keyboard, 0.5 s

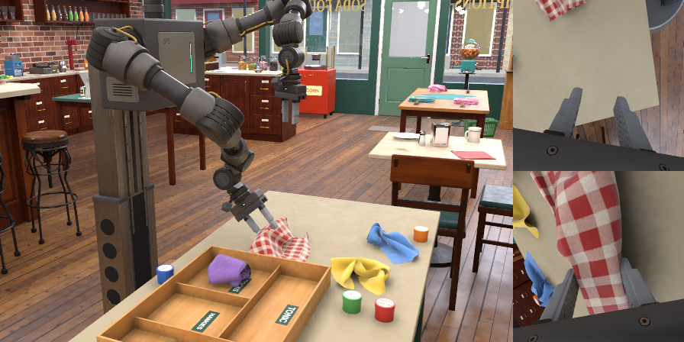R 32 600 1489, 60 76 -26, -70 65 29, 48. L 115 291 1730, -1 100 1, -60 -1 80, 40. Base. Camera 657, 0 26 96, 100 0 0

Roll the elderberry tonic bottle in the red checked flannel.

R> a11 f6 w4 k4 l11 x12
